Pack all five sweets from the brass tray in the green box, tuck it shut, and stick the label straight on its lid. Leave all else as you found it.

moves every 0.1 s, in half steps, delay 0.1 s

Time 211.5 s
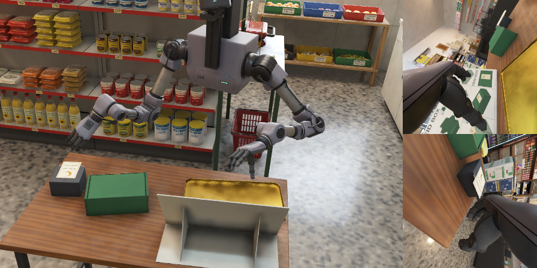C530 R373758658444581519479509403054t515513625i524581625m505582625r486582622l465582609e444753730 L548739586478574437586545523096t515512623i526395624m505394625r484394622l460398603e636735675

R488480463462476475500
R489476462461474472500
R493472464461476472500
R495470468459478471500
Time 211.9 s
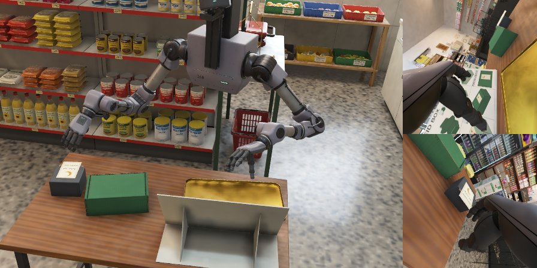C530 R371754649459590489495485401054t515513625i524581625m505582625r486582622l465582609e430747740 L547739586478574437586545523096t515512623i526395624m505394625r484394622l460398603e636735675

R499468473458480470500
R500466478459480468500
R503464481459482468500
R505464484459486471500
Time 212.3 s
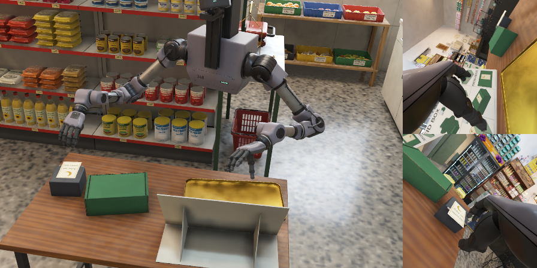C530 R372747642482589459503458409054t515513625i524581625m505582625r486582622l465582609e418738751 L547739586478574437586545523096t515512623i526395624m505394625r484394622l460398603e636735675

R507466490466492475500
R506474494474496481500
R503484495484496487500
hold
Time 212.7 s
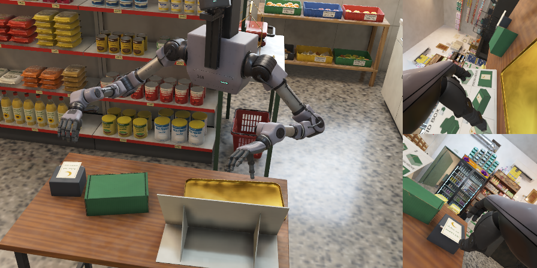C530 R374741640498580440499440420054t515513625i524581625m505582625r486582622l465582609e413731757 L547739586478574437586545523096t515512623i526395624m505394625r484394622l460398603e636735675

hold
hold
R500512500493500500500t500502500i500498500m500498500r500498500l500498500
R501524498486500500500t500505500i500495500m500495500r500495500l501495500
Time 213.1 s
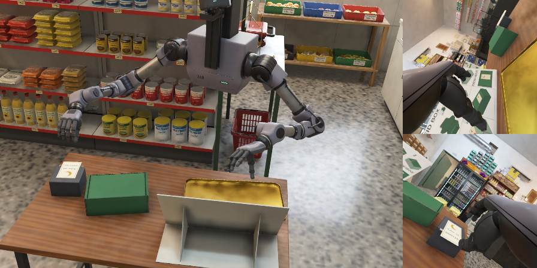C530 R374740639500579438499438421054t515513625i524581625m505582625r486582622l465582609e412730757 L547739586478574437586545523096t515512623i526395624m505394625r484394622l460398603e636735675

R501540498477500502500l501495500
R502550497471500500500t500504500i500495500m500495500r500495500l501495500
R501558496467500500500t500504500i500495500m500495500r500495500l501495500
R501558496467500500500t500504500i500495500m500495500r500495500l501495500
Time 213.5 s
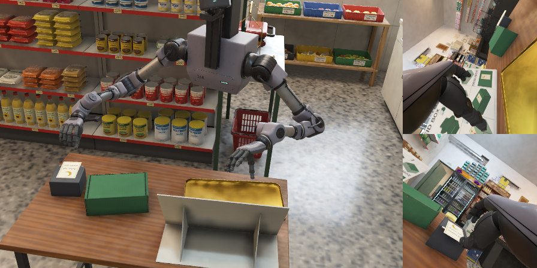C530 R374749638500566425499425434043t515518625i523575625m505575625r487576622l466575609e414732759 L547739586478574437586545523096t515512623i526395624m505394625r484394622l460398603e636735675

R499556494466500501500t500504500i500495500m500495500r500494500l501495500
R499552490466500501500t500505500i500495500m500495500r500495500l501495500
R499536480473500501500t500505500i500495500m500495500r500495500l501495500
R500524471483500501500t500505500i500495500m500495500r500494500l501495500
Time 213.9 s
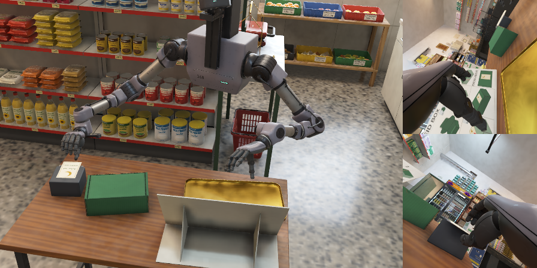C530 R374760636499547412499412453031t515523625i522569625m505569625r487569622l467569609e417737753 L547739586478574437586545523096t515512623i526395624m505394625r484394622l460398603e636735675

R500514467t500505500i500495500m500495500r500494500l501495500
R502506465t500505500i500495500m500495500r501494500l501495500
R500502467t500505500i500495500m500495500r501494500l501495500
R498500470t500505500i500495500m500495500r501494500l501495500
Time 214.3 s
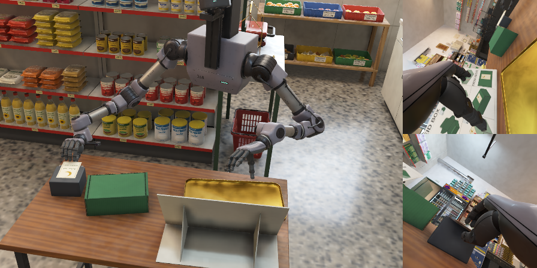C530 R374762629499542409500409458018t515529625i522562625m505562625r488561622l469562609e420739743 L547739586478574437586545523096t515512623i526395624m505394625r484394622l460398603e636735675

R498500482500500500500t500505500i499495500m500495500r501494500l501495500
Rt499506500i499495500m500495500r501494500l501495500
R502502501t499506500i499494500m500495500r501494500l501495500
Rt500506500i499494500m500495500r500498499l501496500
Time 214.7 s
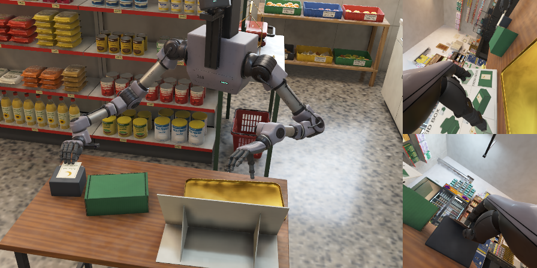C530 R373762626499542409500409458005t515536625i521556626m505556626r489554622l470556609e420739738 L547739586478574437586545523096t515512623i526395624m505394625r484394622l460398603e636735675

Rt500506499i500499499m500500499
Rt501504498i500496498m500499499r500498499l501496500
Rt501509496i499493497m500497498r500499500
Rt502513495i499489496m500494498r500498499
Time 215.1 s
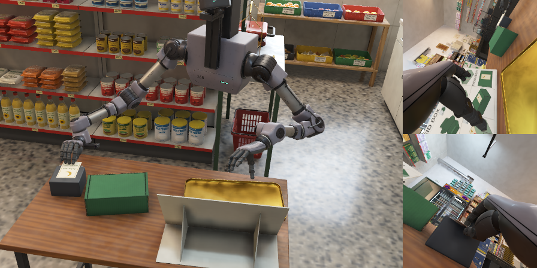C530 R374762626499542409500409458001t515540624i521555626m505556625r489553622l471551610e420739738 L547739586478574437586545523096t515512623i526395624m505394625r484394622l460398603e636735675

Rr500498499
hold
hold
R501498510
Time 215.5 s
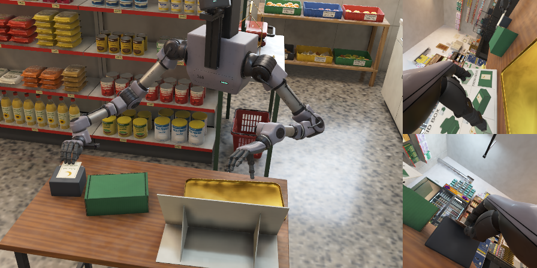C530 R374761626499542409500409458000t515541624i521554626m505555625r489553621l471550610e420739738 L547739586478574437586545523096t515512623i526395624m505394625r484394622l460398603e636735675

R500490514
R501486520
R501482524
R500472522
